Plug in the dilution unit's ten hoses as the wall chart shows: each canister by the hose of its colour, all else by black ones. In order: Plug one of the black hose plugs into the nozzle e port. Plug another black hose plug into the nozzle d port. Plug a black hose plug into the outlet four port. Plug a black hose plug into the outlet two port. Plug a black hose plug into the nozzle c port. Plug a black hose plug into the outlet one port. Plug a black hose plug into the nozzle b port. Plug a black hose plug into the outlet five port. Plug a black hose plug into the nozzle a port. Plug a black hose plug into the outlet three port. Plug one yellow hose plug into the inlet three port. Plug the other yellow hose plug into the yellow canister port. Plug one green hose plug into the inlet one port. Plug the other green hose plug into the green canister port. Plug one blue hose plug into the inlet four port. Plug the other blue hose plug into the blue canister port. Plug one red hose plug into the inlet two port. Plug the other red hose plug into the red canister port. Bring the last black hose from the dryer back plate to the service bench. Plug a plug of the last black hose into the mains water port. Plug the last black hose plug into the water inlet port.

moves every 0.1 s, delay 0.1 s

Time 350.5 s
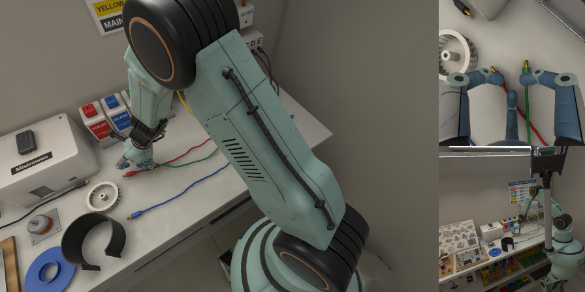C558 R423663336453588498559533573027t500478632i518511633m482511632e490534311 E468558

R493504496509481495500
R493508496507486496500
R496512498503492498500
R499512499501497500500
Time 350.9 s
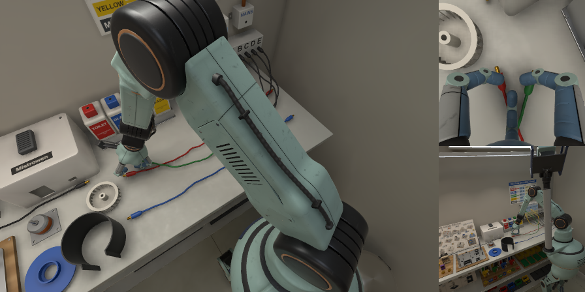C558 R420667334460591497539520590027t500478632i518511633m482511632e485537310 E468558

R500507497
R499503494
R497500490
R496500486
